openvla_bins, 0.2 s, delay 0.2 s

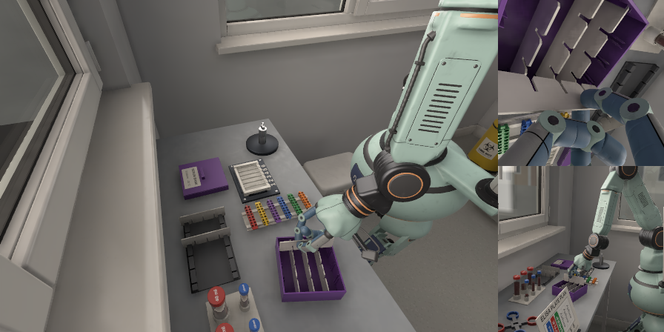R 122 171 558, -53 63 56, -84 -33 -43, 13, tips 0 28 101, 7 4 146, -7 4 146. Base. Camera 595, -1 -72 -69

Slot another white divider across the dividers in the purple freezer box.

129 131 132 127 124 132 0 128 128 128 128 128 128 128 128 128 128 128 128
